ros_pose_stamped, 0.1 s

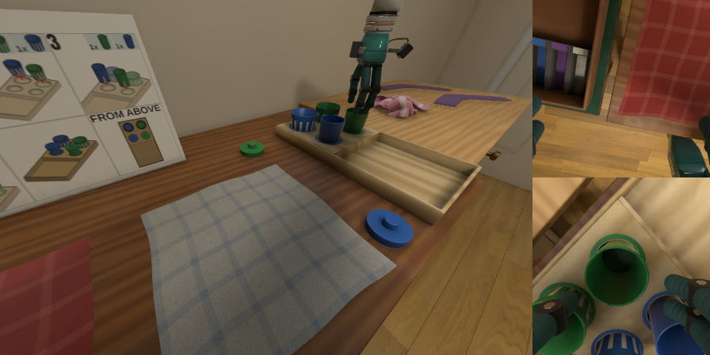R 358 -595 115, 1 0 -100, -64 76 -1, 71, tips 0 -45 145, 12 44 147, -12 44 146. L 337 361 218, 0 0 -100, 0 -100 0, 126, tips 0 75 145, 12 -74 147, -12 -74 147. Base. Head -45 38. Camera 167 -61 260, 56 -56 -62, -71 -71 0
right_pose: {position: {x: 0.3582, y: -0.5953, z: 0.1149}, orientation: {x: -0.343, y: 0.939, z: -0.002, w: 0.004}}
right_gripper: {position: 0.0714}
right_thumb: {thumb_x: 0.0000, thumb_y: -0.0448, thumb_z: 0.1454}
right_index: {index_x: 0.0115, index_y: 0.0438, index_z: 0.1465}
right_middle: {middle_x: -0.0115, middle_y: 0.0436, middle_z: 0.1465}
left_pose: {position: {x: 0.3371, y: 0.3608, z: 0.2183}, orientation: {x: 1.000, y: 0.000, z: 0.001, w: 0.001}}
left_gripper: {position: 0.1261}
left_thumb: {thumb_x: 0.0000, thumb_y: 0.0751, thumb_z: 0.1454}
left_index: {index_x: 0.0115, index_y: -0.0740, index_z: 0.1466}
left_middle: {middle_x: -0.0115, middle_y: -0.0740, middle_z: 0.1466}
base: {forward: 0.0000, left: 0.0000, turn_left: 0.000}
head: {pan: -0.786, tilt: 0.665}

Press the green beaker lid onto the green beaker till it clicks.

right_pose: {position: {x: 0.3837, y: -0.5557, z: 0.1239}, orientation: {x: -0.343, y: 0.939, z: -0.001, w: 0.003}}
right_gripper: {position: 0.0668}
right_thumb: {thumb_x: 0.0000, thumb_y: -0.0408, thumb_z: 0.1454}
right_index: {index_x: 0.0115, index_y: 0.0408, index_z: 0.1465}
right_middle: {middle_x: -0.0115, middle_y: 0.0406, middle_z: 0.1465}
left_pose: {position: {x: 0.3373, y: 0.3611, z: 0.2178}, orientation: {x: 1.000, y: 0.000, z: 0.001, w: 0.001}}
base: {forward: 0.0000, left: 0.0001, turn_left: 0.000}
